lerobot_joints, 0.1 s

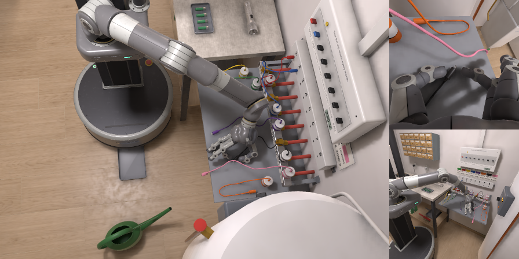R joints -45 72 25 64 124 -82 46, 600 505 12, 65 -30 -70, -27 -95 15, 30, tips 0 -29 158, 30 108 170, 0 25 161, -30 113 166. Torso joints 736. Base. Camera 955 191 1597, -30 9 -95, 11 99 6
{"j1.pos": -45.4, "j2.pos": 71.6, "j3.pos": 24.5, "j4.pos": 64.0, "j5.pos": 123.8, "j6.pos": -81.7, "j7.pos": 46.3, "grip.pos": 20, "thumb_x.pos": 0.0, "thumb_y.pos": -28.5, "thumb_z.pos": 157.6, "index_x.pos": 30.3, "index_y.pos": 108.2, "index_z.pos": 169.6, "middle_x.pos": 0.0, "middle_y.pos": 24.8, "middle_z.pos": 160.7, "ring_x.pos": -30.3, "ring_y.pos": 113.1, "ring_z.pos": 166.2, "t1.pos": 736.2, "forward.pos": 0.0, "left.pos": 0.0, "turn_left.pos": 0.0}

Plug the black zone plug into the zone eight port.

{"j1.pos": -45.2, "j2.pos": 70.9, "j3.pos": 24.1, "j4.pos": 65.9, "j5.pos": 122.2, "j6.pos": -79.5, "j7.pos": 48.6, "grip.pos": 22, "thumb_x.pos": 0.0, "thumb_y.pos": -29.8, "thumb_z.pos": 157.8, "index_x.pos": 30.3, "index_y.pos": 122.3, "index_z.pos": 159.2, "middle_x.pos": 0.0, "middle_y.pos": 27.1, "middle_z.pos": 159.7, "ring_x.pos": -30.3, "ring_y.pos": 125.4, "ring_z.pos": 156.3, "t1.pos": 736.0, "forward.pos": 0.0, "left.pos": 0.0, "turn_left.pos": 0.0}
